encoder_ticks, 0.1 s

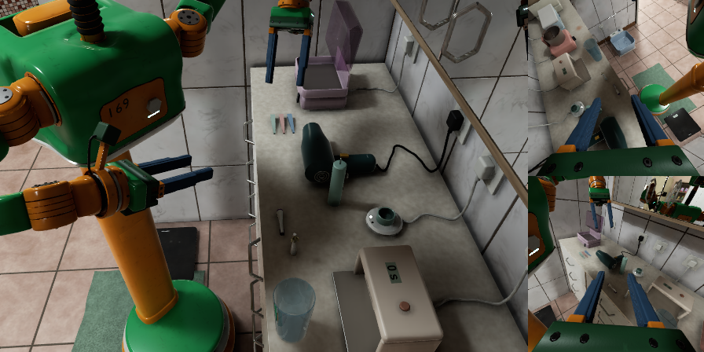R joints 85 72 -84 127 -38 39 -63, 303 -17 308, 4 93 -36, 100 -1 8, 42. L joints 71 121 -53 115 -40 85 -70, 244 283 308, 30 -52 -80, -93 -35 -12, 56. Torso joints 890. Camera 718 -309 779, -47 53 -71, 75 66 -1
3017,2866,1095,3495,1611,2495,1336,42,2859,3429,1449,3358,1594,3018,1254,56,890

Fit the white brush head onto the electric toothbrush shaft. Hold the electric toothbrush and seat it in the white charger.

2895,2837,1036,3537,1532,2287,1279,42,2843,3380,1343,3281,1571,2961,1195,56,890
